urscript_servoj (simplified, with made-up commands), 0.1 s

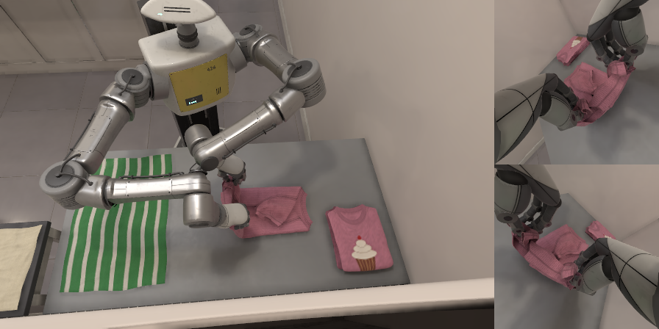R joints 83 61 -70 111 103 -60 -10, 615 -122 966, -2 -11 -99, 24 97 -11, 3, tips 18 45 132, 25 64 135, 6 64 135, -11 58 131. L joints 114 23 -91 95 -85 96 -37, 484 -67 966, -7 -8 -99, -62 -78 11, 1, tips 18 -46 132, 23 -63 135, 7 -63 135, -11 -57 132. Torso joints 628. Base. Camera 831 -210 1844, -38 23 -89, 47 88 3
right: servoj([1.4540, 1.0669, -1.2241, 1.9349, 1.7899, -1.0424, -0.1816])
right: rq_move(248)
right: set_thumb([0.018, 0.045, 0.132])
right: set_index([0.025, 0.064, 0.135])
right: set_middle([0.006, 0.064, 0.135])
right: set_ring([-0.011, 0.058, 0.131])
left: servoj([1.9825, 0.3950, -1.5901, 1.6612, -1.4902, 1.6810, -0.6462])
left: rq_move(252)
left: set_thumb([0.018, -0.046, 0.132])
left: set_index([0.023, -0.063, 0.135])
left: set_middle([0.007, -0.063, 0.135])
left: set_ring([-0.011, -0.057, 0.132])
set_torso([0.628])
set_base([0.000, 0.000, 0.0000])

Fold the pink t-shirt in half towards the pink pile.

right: servoj([1.4946, 1.0024, -1.2328, 1.8778, 1.7919, -1.0658, -0.1613])
right: rq_move(255)
right: set_thumb([0.021, 0.071, 0.119])
right: set_index([0.022, 0.045, 0.127])
right: set_middle([0.006, 0.054, 0.131])
left: servoj([1.9730, 0.4738, -1.5874, 1.6929, -1.4941, 1.6720, -0.6915])
left: rq_move(255)
left: set_thumb([0.021, -0.073, 0.119])
left: set_index([0.022, -0.044, 0.127])
left: set_middle([0.006, -0.054, 0.131])
set_base([0.000, 0.000, -0.0003])
